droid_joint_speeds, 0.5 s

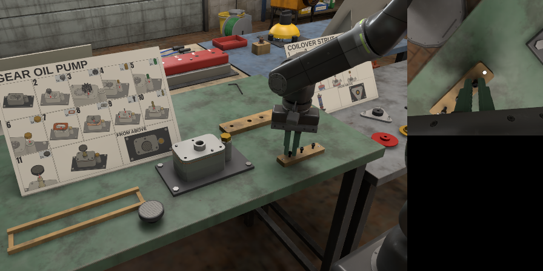R joints -17 19 108 0 53 -120, 415 42 876, 0 0 -100, 68 73 0, 9. Torso joints 352. Camera -122 593 1401, 74 -40 -54, -49 -87 -3

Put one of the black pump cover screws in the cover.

[-0.16, -0.13, -0.22, 0.00, 0.34, -0.01, 1.00, 0.000]
